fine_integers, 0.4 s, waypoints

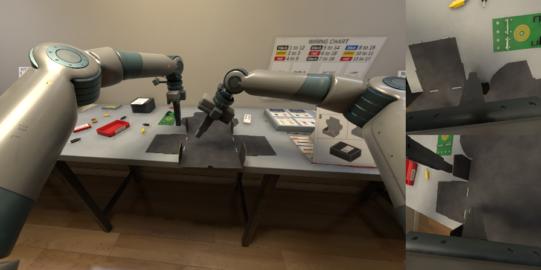R 637 19 58, 15 48 -86, -4 -87 -49, 0. L 755 123 50, -1 0 -100, 100 -5 -1, 0. Base. Head 0 32. Camera 146 0 363, 85 0 -53, 0 -100 0
63651,1867,5793,-26211,1040,-1876,0,75487,12272,5014,-22651,-21628,99,0,0,0,0,5,5573

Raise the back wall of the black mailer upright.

62649,7467,4193,-25033,1101,-1932,0,76488,11073,4014,-22703,-21651,-74,0,18,-39,2,54,5578
